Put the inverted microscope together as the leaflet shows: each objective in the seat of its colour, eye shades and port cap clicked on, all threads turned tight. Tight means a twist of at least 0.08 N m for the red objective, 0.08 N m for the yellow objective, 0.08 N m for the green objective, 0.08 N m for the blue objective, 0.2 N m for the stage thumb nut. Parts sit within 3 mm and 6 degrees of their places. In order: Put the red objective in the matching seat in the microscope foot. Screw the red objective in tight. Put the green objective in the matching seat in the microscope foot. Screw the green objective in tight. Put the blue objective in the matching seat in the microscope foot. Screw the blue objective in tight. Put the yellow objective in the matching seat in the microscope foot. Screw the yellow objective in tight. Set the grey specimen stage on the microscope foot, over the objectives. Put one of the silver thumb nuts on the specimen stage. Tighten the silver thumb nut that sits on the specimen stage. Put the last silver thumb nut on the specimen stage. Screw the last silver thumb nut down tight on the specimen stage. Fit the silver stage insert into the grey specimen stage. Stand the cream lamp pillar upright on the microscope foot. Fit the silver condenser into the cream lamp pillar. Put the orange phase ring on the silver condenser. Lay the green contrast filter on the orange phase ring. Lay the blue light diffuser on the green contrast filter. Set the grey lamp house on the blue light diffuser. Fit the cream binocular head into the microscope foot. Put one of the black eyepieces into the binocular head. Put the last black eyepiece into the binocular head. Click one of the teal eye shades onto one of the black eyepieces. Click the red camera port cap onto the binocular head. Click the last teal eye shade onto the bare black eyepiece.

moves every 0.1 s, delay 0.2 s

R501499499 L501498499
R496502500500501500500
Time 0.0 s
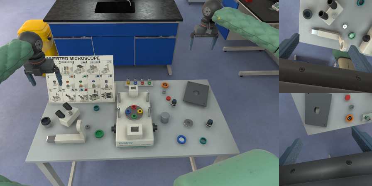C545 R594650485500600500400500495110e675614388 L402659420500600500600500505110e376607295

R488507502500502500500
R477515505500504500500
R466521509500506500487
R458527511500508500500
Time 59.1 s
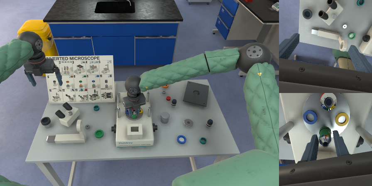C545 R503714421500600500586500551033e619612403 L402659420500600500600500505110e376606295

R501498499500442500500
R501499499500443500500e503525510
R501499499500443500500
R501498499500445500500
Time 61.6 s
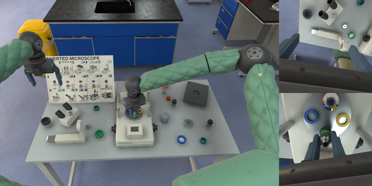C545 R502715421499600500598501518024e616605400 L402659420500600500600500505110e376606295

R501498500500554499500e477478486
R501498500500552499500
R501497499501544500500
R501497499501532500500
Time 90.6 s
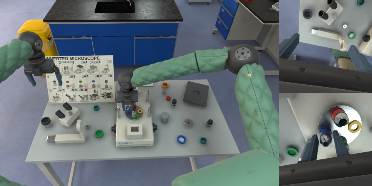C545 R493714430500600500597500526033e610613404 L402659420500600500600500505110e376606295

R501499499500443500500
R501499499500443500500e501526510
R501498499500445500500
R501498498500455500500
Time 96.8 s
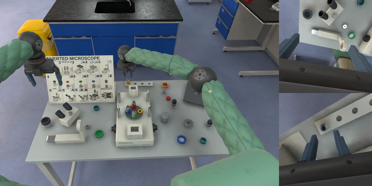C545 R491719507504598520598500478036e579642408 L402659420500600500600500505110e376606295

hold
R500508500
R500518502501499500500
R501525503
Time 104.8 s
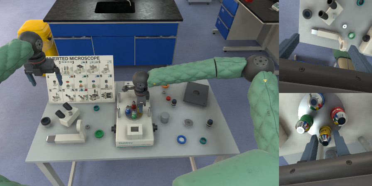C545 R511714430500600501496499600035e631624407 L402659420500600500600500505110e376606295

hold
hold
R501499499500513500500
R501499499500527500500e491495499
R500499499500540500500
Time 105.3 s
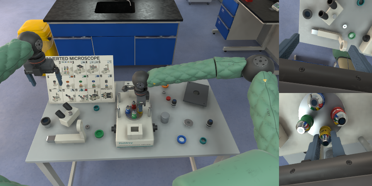C545 R511713430500600500497500600024e631624407 L402659420500600500600500505110e376606295

R500499499500549500500
R501499499500554501500e487487496
R501499500500555501500
R501499500500555500500
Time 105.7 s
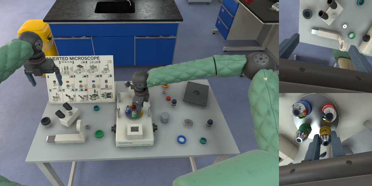C545 R511714430500600500556500583024e628617405 L402659420500600500600500505110e376606295

R501499500500554500500e484485494
R501499500500555500500
R501499500500556500500
R501499500501555500500e481481491
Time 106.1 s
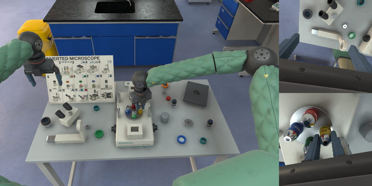C545 R511714430500600500598500519024e624609401 L402659420500600500600500505110e376606295

R501499500501555500500
R502499500500554500500
R502499500500554500500e476480487
R502499500500555500500
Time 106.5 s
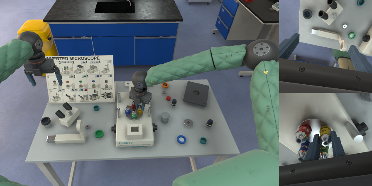C545 R510714430500600500583500444024e618599396 L402659420500600500600500505110e376606296

R502499500501553499500
R502499500501543499500
R502499500500533499510
R502499500500518500500
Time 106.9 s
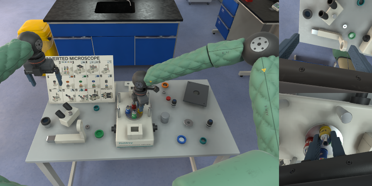C545 R510714430499600500514500401024e610589389 L402659420500600500600500505110e376606296

hold
hold
R502498498500497499500
R501497498501487500500
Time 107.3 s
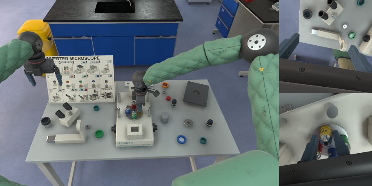C545 R511714430499600500498500400034e608587388 L402659420500600500600500505110e376606296

R500497498501475500500
R501498499500461500500
R502499499500451500500
R502499500500447500500
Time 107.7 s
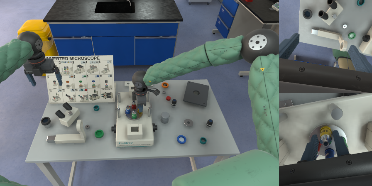C545 R510713430500600501523501403034e612590391 L402659420500600500600500505110e376606295

R501499499500446500500
R500498498500446500500
R500498498500447500500
R501499499500447500500
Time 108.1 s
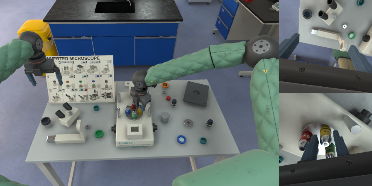C545 R511713430500600500584500446034e620602398 L402659420500600500600500505110e376606295

R501499499500446500500e506528514
R501499499500445500500
R501498499500445500500
R502499499500447500500e504526511
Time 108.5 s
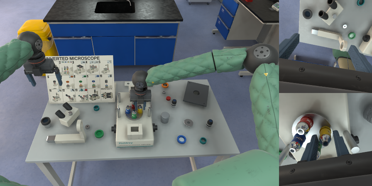C545 R510713430500600500598500521034e626611402 L402659420500600500600500505110e376606295

R501499499500446500500
R501499499500447500500
R501499499500447500500e502524509
R501499499500446501500
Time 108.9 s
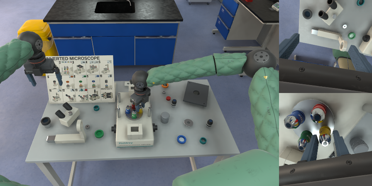C545 R511713430500600500554500584034e629620406 L402659420500600500600500505110e376606295

R501499499500447500500e500521507
R501498499500447500500
R500498499500447500500e498519506
R501499499500446500500
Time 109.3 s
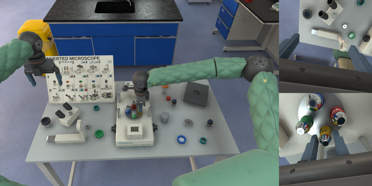C545 R511713430500600500471500596034e632627408 L402659420500600500600500505110e376606295

R501499499500446500500
R501499499500446500500e497520506
R501498499500447500500
R501498499500446500500e498515504
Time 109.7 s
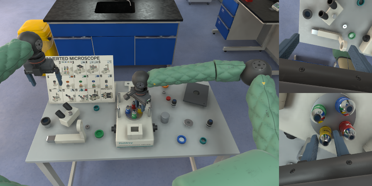C545 R511713430500600500417500555034e634634410 L402659420500600500600500505110e376606295

R501499499500446500500
R501499499500447500500
R501499499500447500500e496515504
R501498499500447500500
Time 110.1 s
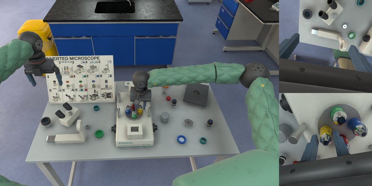C545 R511713430500600500402500480034e635639411 L402659420500600500600500505110e376606295

R501498498500448500500
R501500498500458500500
R501498499501469500483e495507502
R501498500501483500500
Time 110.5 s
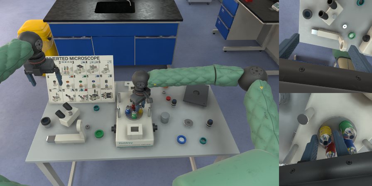C545 R511713430500600500448500415034e635644412 L402659420500600500600500505110e376606295

hold
R501499499
R501499499500500500500
hold
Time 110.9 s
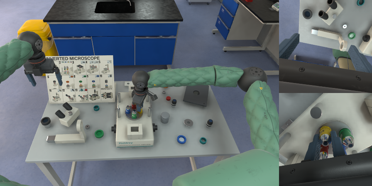C545 R511713430500600500461500408024e635643412 L402659420500600500600500505110e376606295

R501499499500500500504
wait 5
R501499499500513500500
R501499499500527500500
R501499499500540500500e494497500
R501499499500548500500
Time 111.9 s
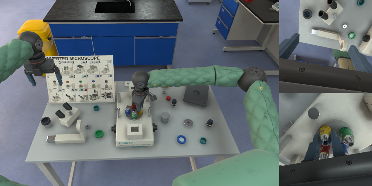C545 R511713430500600500445500416024e635643412 L402659420500600500600500505110e376606295

R501499499500553500500e493493499
R501499499500553500500
R501499499500554500500e493492499
R501499499500554501500
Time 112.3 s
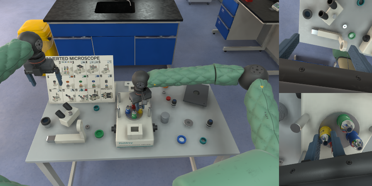C545 R511713430500600500401500484024e634638411 L402659420500600500600500505110e376606295

R501499499500555500500
R501499499500554500500e493490498
R501499499500554501500
R501499499500553500500
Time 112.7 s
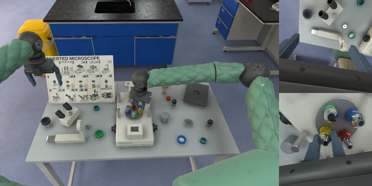C545 R511713430500600500414500551024e633633409 L402659420500600500600500505110e376606295

R501499499500554500500e491490498
R501499499501554500500
R501499499501554500500
R501499499500554500500e490488497
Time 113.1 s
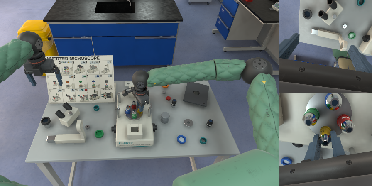C545 R511713430500600500474500597024e632627408 L402659420500600500600500505110e376606295

R501499499500554500500
R501499499501553500500
R501499499501553500500e488487496
R501499499500553500500
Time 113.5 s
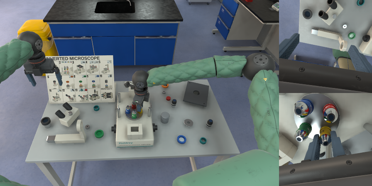C545 R511713430500600500558500581024e630620406 L402659420500600500600500505110e376606295

R501499499500554500500e485484494
R501499499500554500500
R501499499500554500500
R502499499500554500500
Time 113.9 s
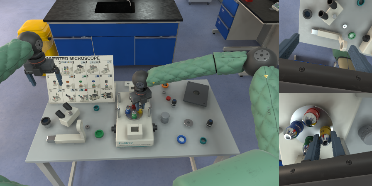C545 R510713430499600500596501526024e626612402 L402659420500600500600500505110e376606295

R502499499500555500500e481481491
R502499499500554499500
R501499499500554499500
R501499499500553499500
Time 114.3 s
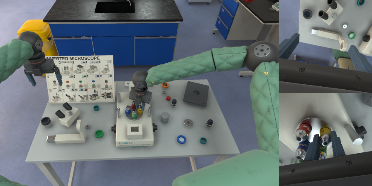C545 R510713430499600500582500443024e621602398 L402659420500600500600500505110e376606295

R502499499500554500500
R502499499500552500500
R502499499500544499500
R502499499500531499510
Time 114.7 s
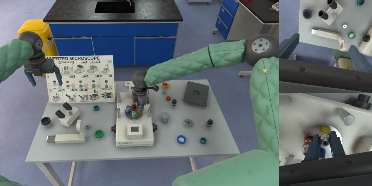C545 R510714430499600500527500404024e614592392 L402659420500600500600500505110e376606295

R502499499500516499509
R502498500500506500500
R501497500
R501498499501498500500
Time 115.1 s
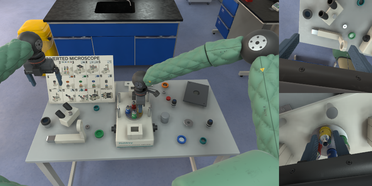C545 R511714430500600500498500400033e610588389 L402659420500600500600500505110e376606296

R501498498501487500500
R501498499500474500500
R501499499500461500500
R501500499500451500500
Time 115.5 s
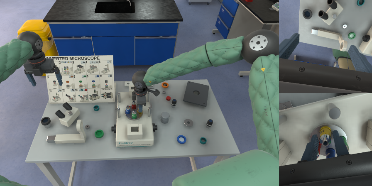C545 R511713430500600500516500401033e612590391 L402659420500600500600500505110e376606295

R502499499500447500500
R501499499500446500500e510530518
R501499499500447500500
R500499498500447500500
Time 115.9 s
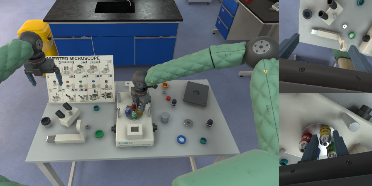C545 R511714430500600500579500438033e620600397 L402659420500600500600500505110e376606295

R501498499500446500500
R501498499501445500500
R501499499501445500500e504526512
R501499499500446500500
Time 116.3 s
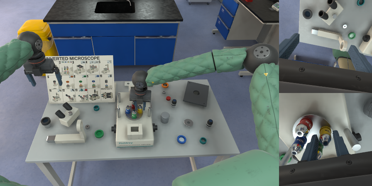C545 R511713430500600500599500511033e625611402 L402659420500600500600500505110e376606295

R501499499500446500500
R501499499500445500500e503525510
R501499499500445500500
R501499499500446500500
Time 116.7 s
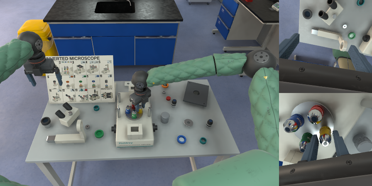C545 R511714430500600500562500578033e629619405 L402659420500600500600500505110e376606295

R501498499500446500500e500523508
R501499499500447500500
R501498499500447500500
R501499499500447500500e499519506
